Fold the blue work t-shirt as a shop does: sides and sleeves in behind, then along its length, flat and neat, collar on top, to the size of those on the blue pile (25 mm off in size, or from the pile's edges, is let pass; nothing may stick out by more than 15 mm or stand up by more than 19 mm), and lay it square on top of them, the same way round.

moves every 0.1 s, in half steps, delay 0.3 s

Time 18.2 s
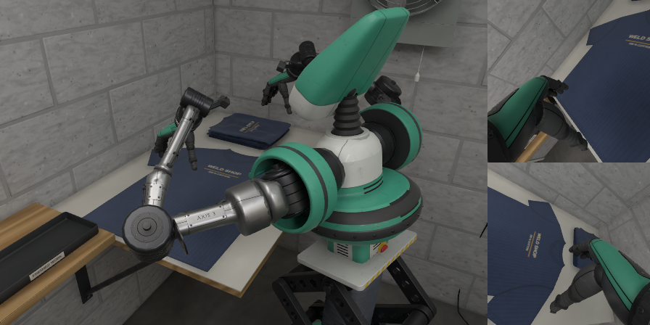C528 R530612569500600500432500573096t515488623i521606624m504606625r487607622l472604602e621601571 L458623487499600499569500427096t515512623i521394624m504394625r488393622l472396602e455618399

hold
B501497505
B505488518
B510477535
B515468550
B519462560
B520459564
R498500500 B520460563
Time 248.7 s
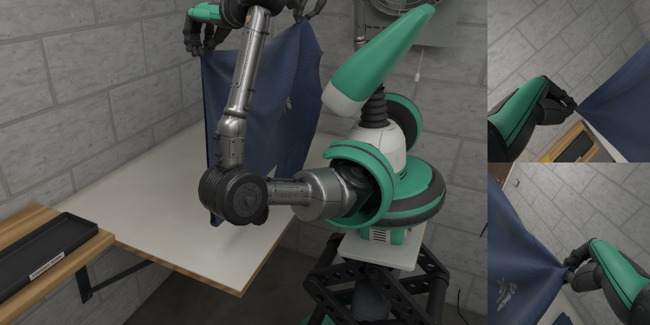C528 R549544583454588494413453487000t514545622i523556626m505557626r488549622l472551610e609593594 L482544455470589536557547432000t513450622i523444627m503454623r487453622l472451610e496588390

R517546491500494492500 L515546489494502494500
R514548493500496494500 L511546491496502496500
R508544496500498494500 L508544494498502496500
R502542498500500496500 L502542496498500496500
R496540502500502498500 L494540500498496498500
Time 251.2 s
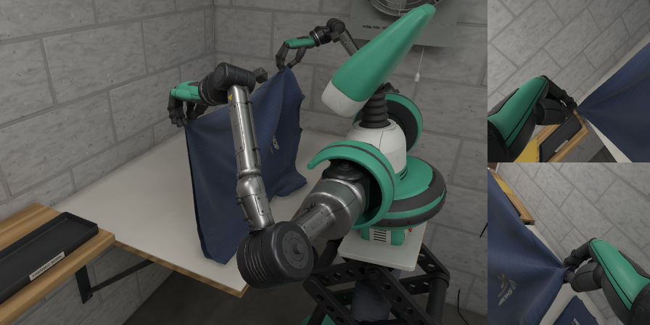C528 R537584589461592497408461493000t514545622i523556626m505557626r488549622l472551610e632612593 L469584461473592528564539434000t513450622i523444627m503454623r487453622l472451610e513604368

hold
hold
hold
hold
hold
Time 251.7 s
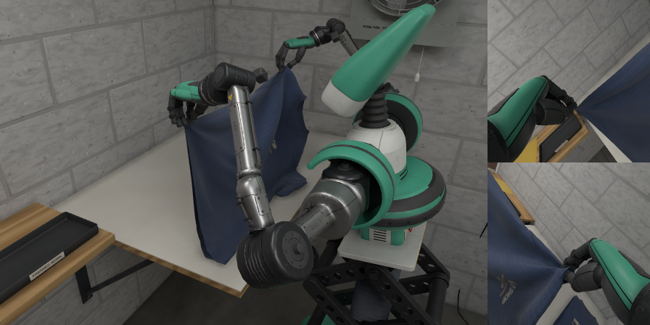C528 R537584589461592497408461493000t514545622i523556626m505557626r488549622l472551610e632613593 L469584461473592528564539434000t513450622i523444627m503454623r487453622l472451610e513604368

hold
hold
hold
hold
hold
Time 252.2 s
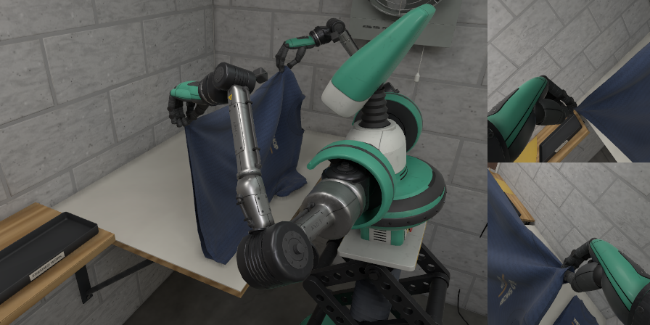C528 R537584589461592497408461493000t514545622i523556626m505557626r488549622l472551610e632612593 L469584461473592528564539434000t513450622i523444627m503454623r487453622l472451610e513604368

hold
hold
hold
hold
hold
hold
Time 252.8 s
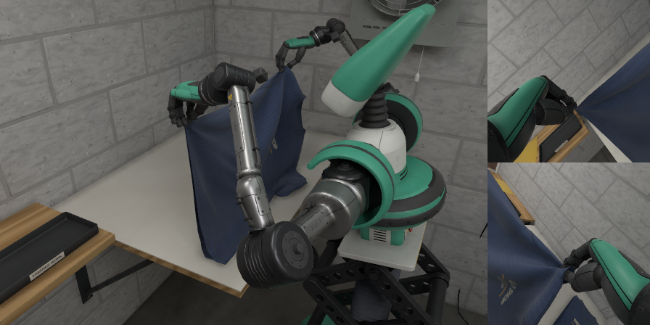C528 R537584589461592497408461493000t514545622i523556626m505557626r488549622l472551610e632612593 L469584461473592528564539434000t513450622i523444627m503454623r487453622l472451610e513604368

hold
hold
hold
hold
hold
hold
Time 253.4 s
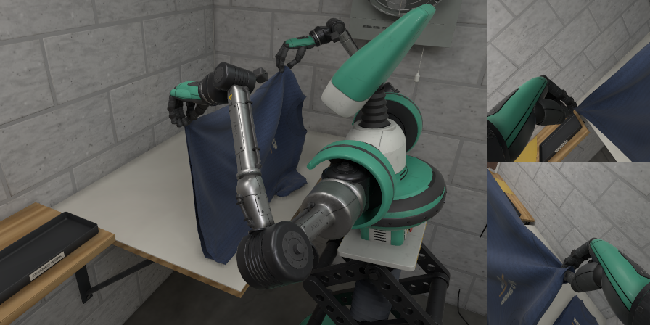C528 R537584589461592497408461493000t514545622i523556626m505557626r488549622l472551610e632612593 L469584461473592528564539434000t513450622i523444627m503454623r487453622l472451610e513604368

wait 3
B504499501
B512498503
L496500502 B521496506
B528495508
B532494510
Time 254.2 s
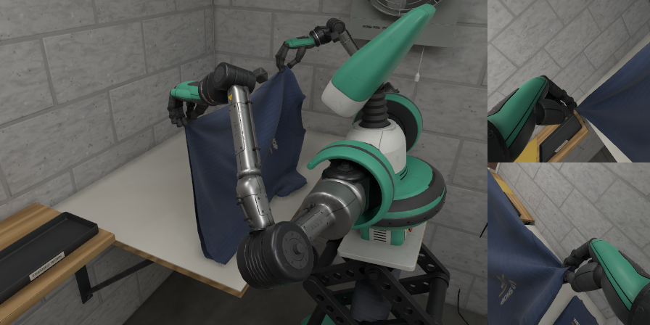C528 R537584589461592497408461493000t514545622i523556626m505557626r488549622l472551610e632613593 L469584461473592528564539434000t513450622i523444627m503454623r487453622l472451610e513604368

B531494509
B526494508
B518496505
hold
hold
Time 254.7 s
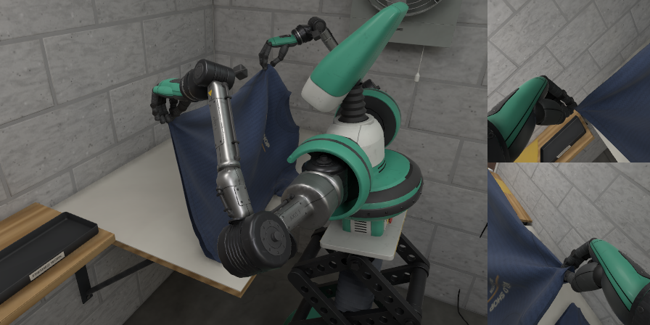C528 R521584598461592496408461491000t514545622i523556626m505557626r488549622l472551610e617613604 L457584467472592527566539436000t513450622i523444627m503454623r487453622l472451610e505604375

hold
hold
hold
hold
hold
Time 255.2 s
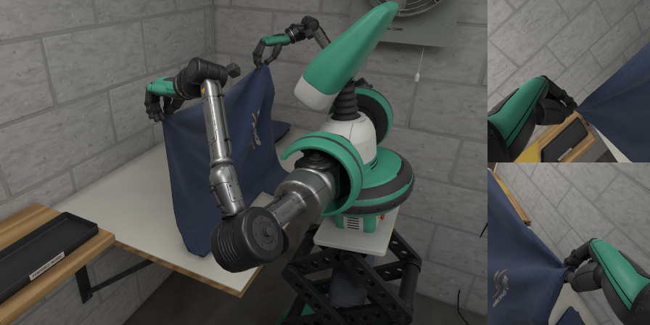C528 R518583599461592496409461490000t514545622i523556626m505557626r488549622l472551610e612612607 L455584468472592527566539436000t513450622i523444627m503454623r487453622l472451610e502604377

hold
hold
hold
R498504502 L496504502
R494510502 L494508504
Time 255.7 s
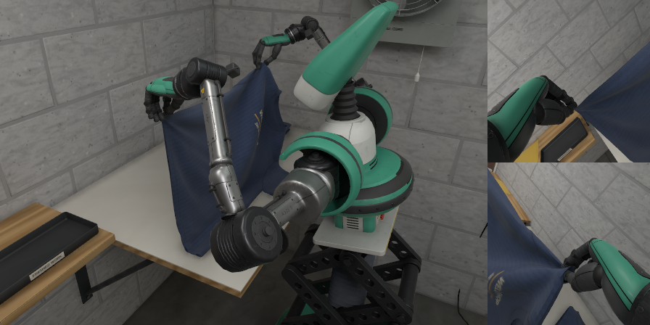C528 R517584600461592495409461490000t514545622i523556626m505557626r488549622l472551610e612612607 L454584469472592527566539436000t513450622i523444627m503454623r487453622l472451610e502604377

R490516505500502500500 L490514505500498500500
R488522507 L484522507
R485530509500502502500 L479530511500498502500
R479536513500504502500 L473536514502496502500
R475542514500504502500 L469540516
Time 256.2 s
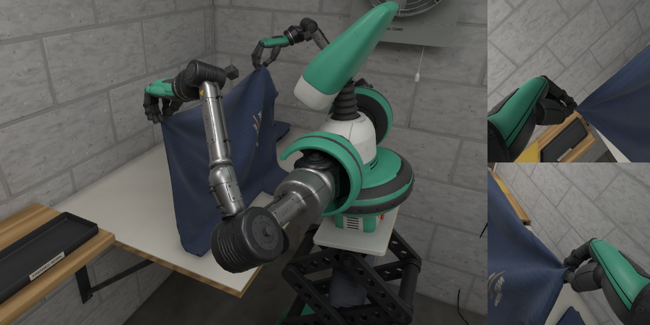C528 R516586600461592496408461490000t514545622i523556626m505557626r488549622l472551610e613613607 L453586469472592527567539437000t513450622i523444627m503454623r487453622l472451610e502604377

R471546514500504502500 L467544518500496502500
R469548516500504502500 L465548518500494502500
R469548518500504502500 L465548518
R471548518500506502500 L465548518502496502500
R469548516500506502500 L463548520502494502500
